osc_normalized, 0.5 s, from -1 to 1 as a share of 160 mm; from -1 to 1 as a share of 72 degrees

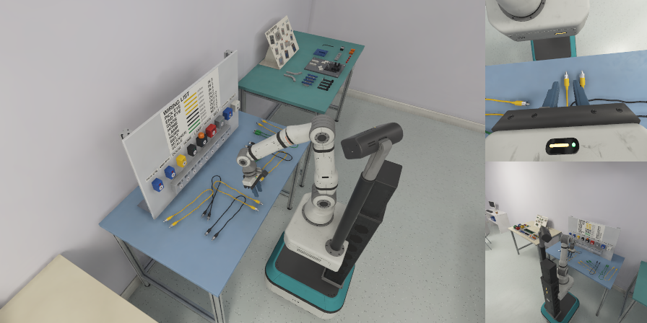R 354 123 90, -34 0 -94, 1 100 0, 27. Base. Camera -20 948 1254, 34 -60 -72, -87 -49 0

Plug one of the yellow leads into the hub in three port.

[0.005, -0.006, -0.235, -0.002, 0.004, -0.027, 0.50, 0.000, 0.000, 0.000]
